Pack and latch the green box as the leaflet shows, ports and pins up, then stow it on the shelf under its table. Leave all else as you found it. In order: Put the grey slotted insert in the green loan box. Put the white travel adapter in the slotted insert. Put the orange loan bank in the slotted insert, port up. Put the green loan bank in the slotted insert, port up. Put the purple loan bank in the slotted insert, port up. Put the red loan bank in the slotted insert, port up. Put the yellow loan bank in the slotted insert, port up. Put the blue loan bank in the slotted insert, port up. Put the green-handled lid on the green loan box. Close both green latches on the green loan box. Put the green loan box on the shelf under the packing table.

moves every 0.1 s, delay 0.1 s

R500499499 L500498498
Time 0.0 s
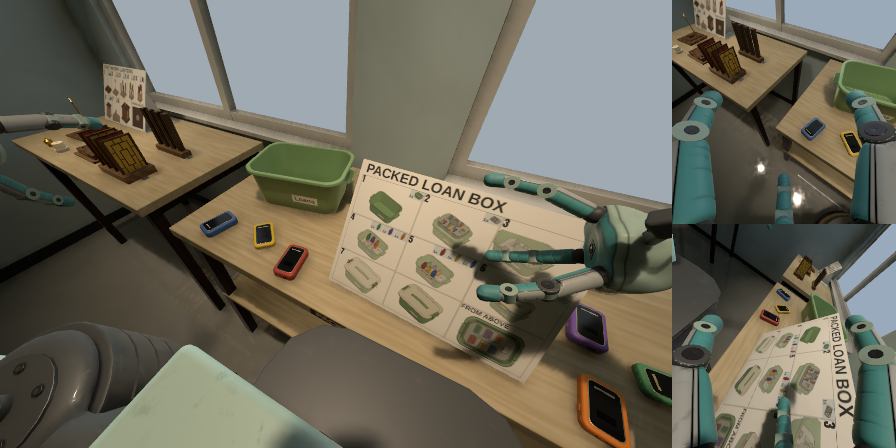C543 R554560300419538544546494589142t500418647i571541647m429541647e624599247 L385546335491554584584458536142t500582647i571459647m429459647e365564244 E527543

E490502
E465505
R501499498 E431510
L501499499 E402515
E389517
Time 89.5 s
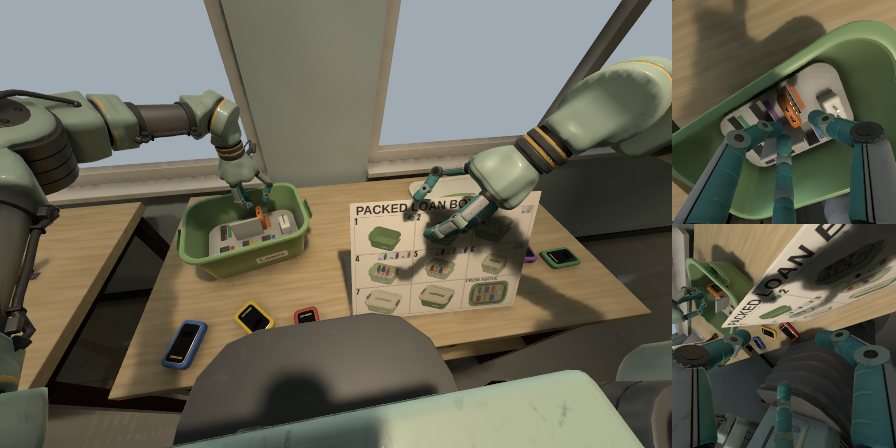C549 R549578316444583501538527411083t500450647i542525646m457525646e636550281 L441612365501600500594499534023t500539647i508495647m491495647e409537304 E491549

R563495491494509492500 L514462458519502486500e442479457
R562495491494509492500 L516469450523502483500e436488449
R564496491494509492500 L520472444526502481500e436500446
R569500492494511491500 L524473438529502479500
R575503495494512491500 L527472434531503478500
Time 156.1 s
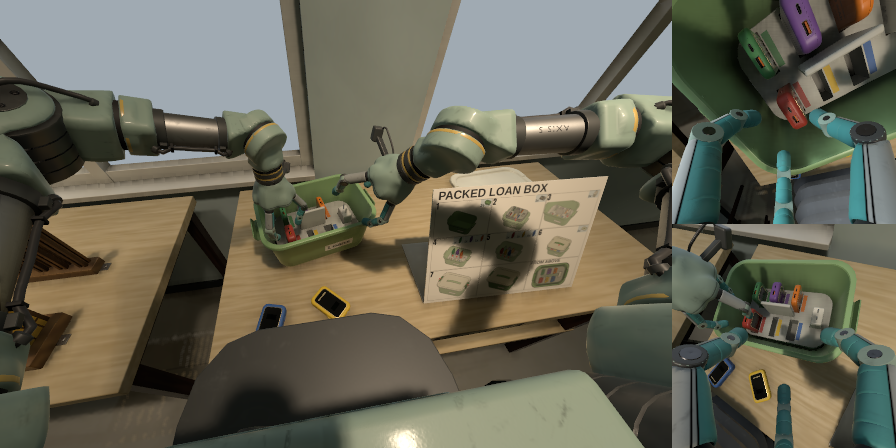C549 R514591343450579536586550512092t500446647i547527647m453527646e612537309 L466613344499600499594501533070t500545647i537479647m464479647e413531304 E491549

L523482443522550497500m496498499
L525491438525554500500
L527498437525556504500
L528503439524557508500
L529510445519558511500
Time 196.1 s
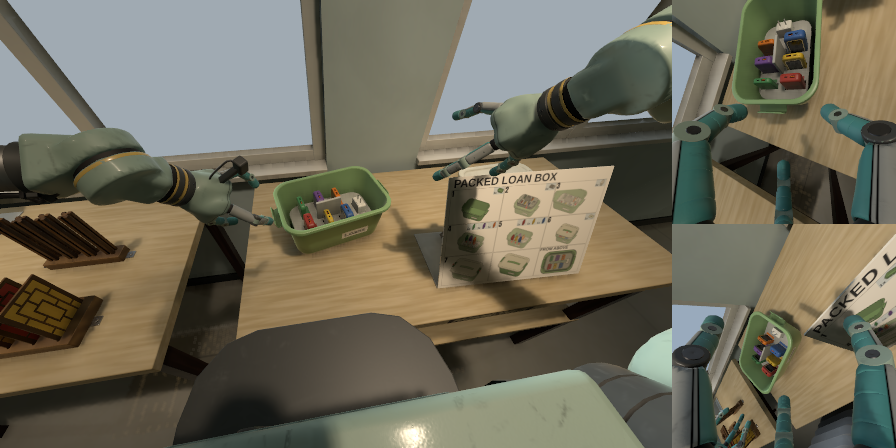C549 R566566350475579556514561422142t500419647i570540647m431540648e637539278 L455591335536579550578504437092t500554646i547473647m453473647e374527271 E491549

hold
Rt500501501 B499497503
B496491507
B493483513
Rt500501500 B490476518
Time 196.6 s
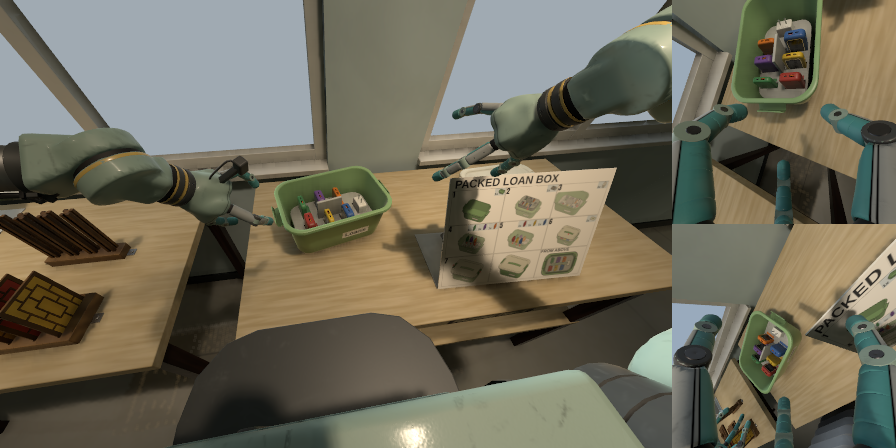C549 R567566350475579556514561422142t500418647i571541646m430541647e637538277 L455591335537579550578503437092t500554646i547473647m453473647e375527272 E491549

B488470523
B485464528
B483458533
B481453537
B479448541
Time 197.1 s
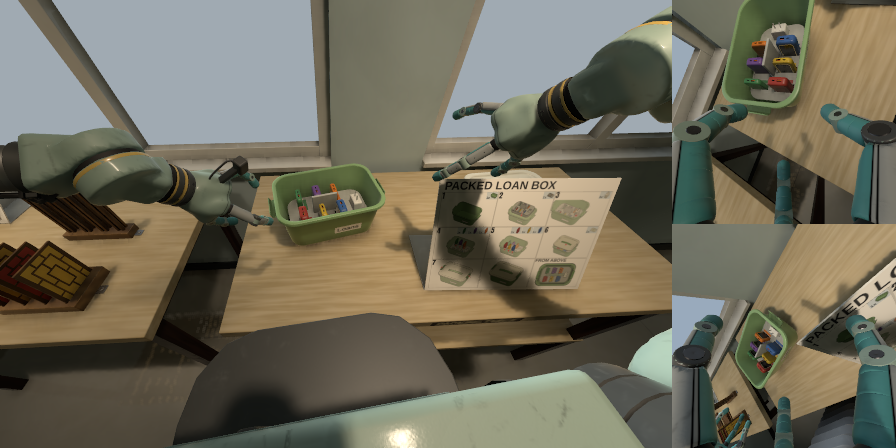C549 R566566350475579557514561422142t500418647i571541646m430541647e636539277 L455591335536579550578504437092t500554646i547473647m453473647e373527274 E491549

B478444544
B477440547
B475436550
B474433552
B474432553
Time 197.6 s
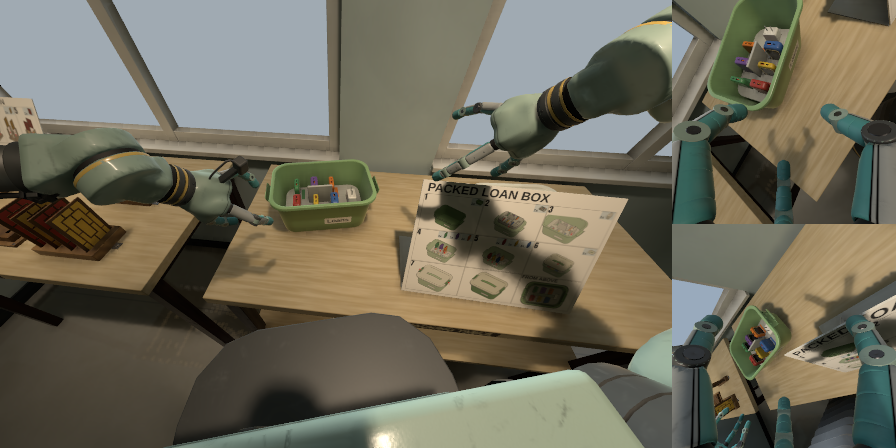C549 R566566350475579556514561422142t500418647i571541646m430541647e635539276 L455591335537579550578503437092t500554646i547473647m453473647e372527275 E491549

B474431553
B474431554
B474431554
B474432553
B474434551
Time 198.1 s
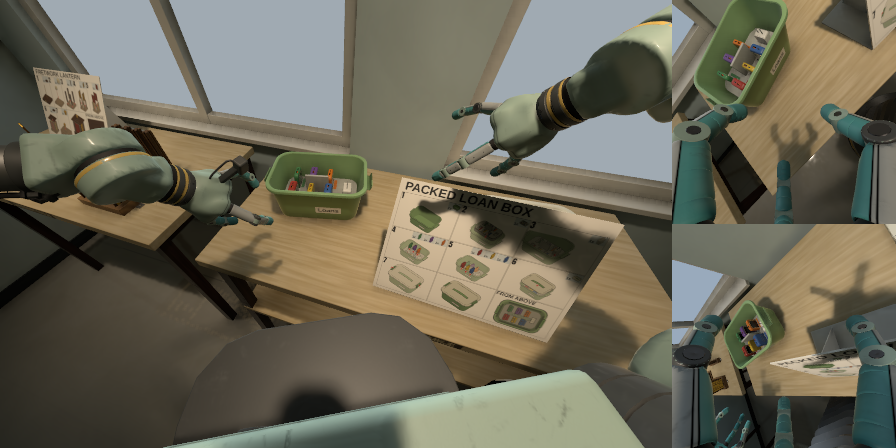C549 R566566350475579556514561422142t500418647i571541646m430541647e634538277 L455591335536579550578504437092t500554646i547473647m453473647e372528275 E491549

B475437549
B477440547
B479444544
B480448541
B481453537
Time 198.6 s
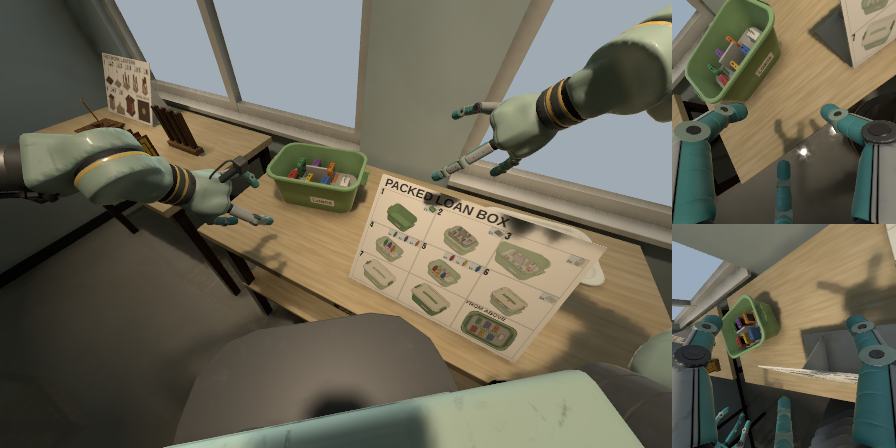C549 R566566350475579557514561422142t500418647i571541646m430541647e634538277 L455591336536579550578504437092t500554646i547473647m453473647e372528275 E491549

B483459532
B486465527
B488471523
B490478518
B493485512
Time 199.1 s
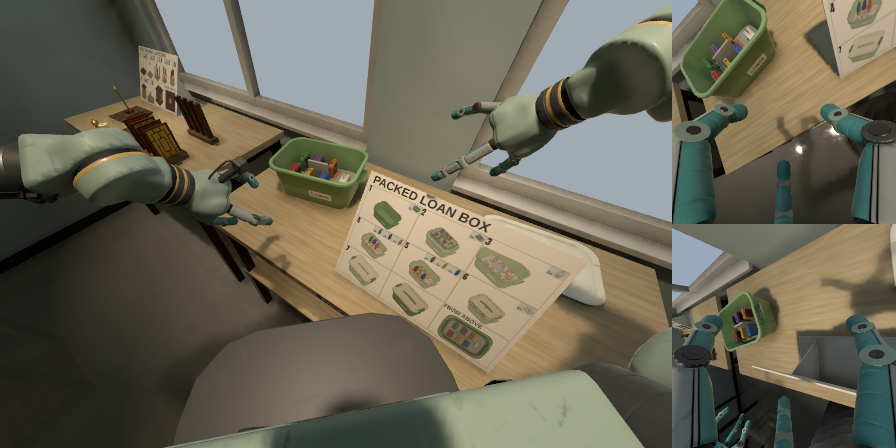C549 R566566350475579557514561422142t500418647i571541646m430541647e635538278 L454591335536579550578504437092t500554646i547473647m453473647e372528273 E491549

B497492506
hold
hold
hold
hold
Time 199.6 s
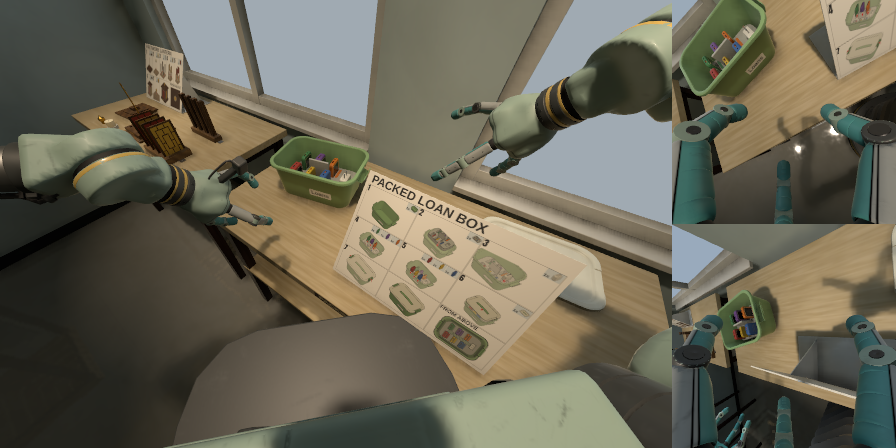C549 R566566350475579556514561422142t500418647i571541646m430541647e637538278 L455591335536579550578503437092t500554646i547473647m453473647e374528271 E491549

hold
hold
hold
hold
hold
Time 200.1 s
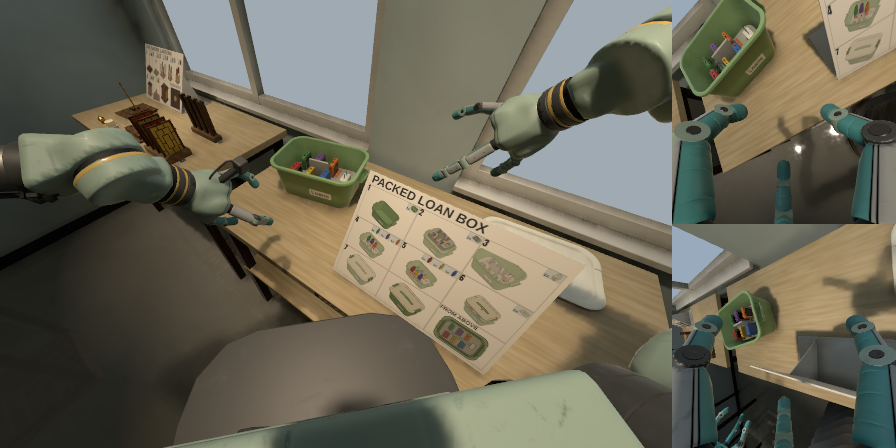C549 R566566350475579557514561422142t500418647i571541646m430541647e637539278 L455591335536579550578504437092t500554646i547473647m453473647e374527271 E491549

R519513497495504501500t500507499i493496500m506496499
R539528495489509502500t500512499i489494500m510494499
R557541494485513503500t500511500i490494500m509495500
R563547493483514503500t500509500i491494500m509495500
R565548493483515502500t500506500i490494500m510494500
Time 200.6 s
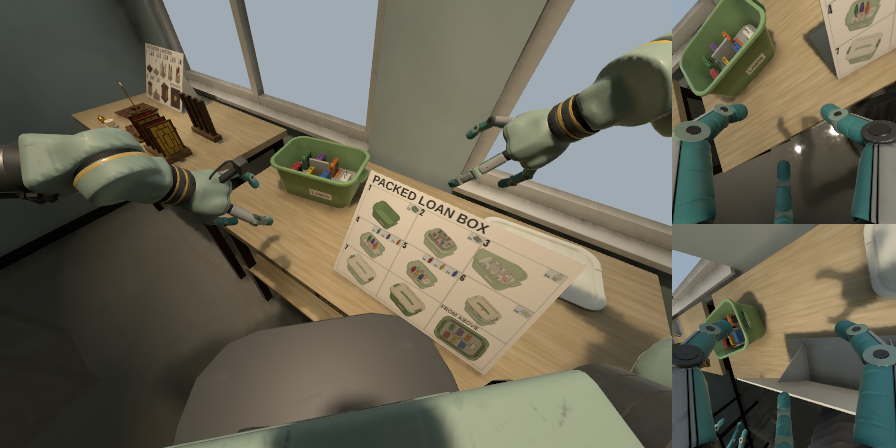C549 R578575349478584550505552415123t500430647i560535647m440535647e639543274 L455591335536579550578504437092t500554646i547473647m453473647e375527271 E491549

R565549493483516501500t500505500i490494500m509494500
R565548493483516500500t500506500i490494500m509494500
R565548493483517500500t500507500i490494500m510494500
R565548492484517499500t500508500i490494500m510495500
R565549492484517499500t500508500i490494497m510495498
